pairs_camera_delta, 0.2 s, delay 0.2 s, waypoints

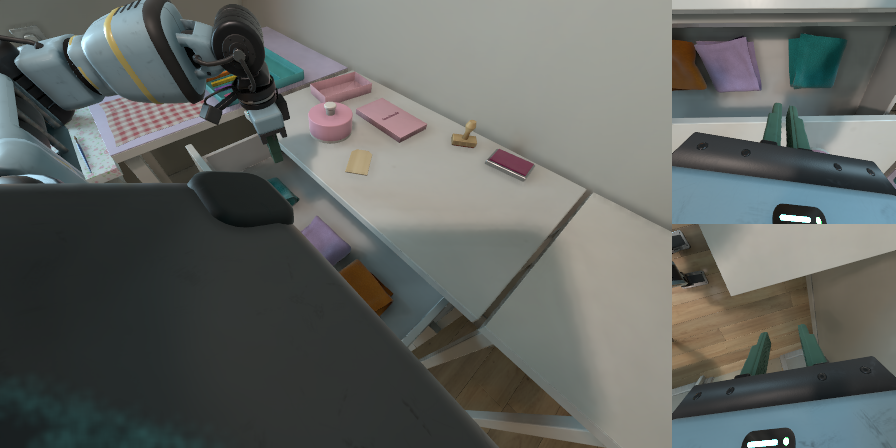R 469 224 184, 14 47 87, 76 -61 21, 40. L -129 -151 529, 5 54 84, -44 -75 50, 8. Base. Head 50 54. Camera 1227, 0 -59 -81

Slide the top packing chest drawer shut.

R: position x=+1 y=+0 z=+0 | L: position x=-37 y=+11 z=-1 rotation rx=+0.0 ry=-1.5 rz=-2.5 grip=+1 | base forward=+0 left=+0 turn_left=+0.0
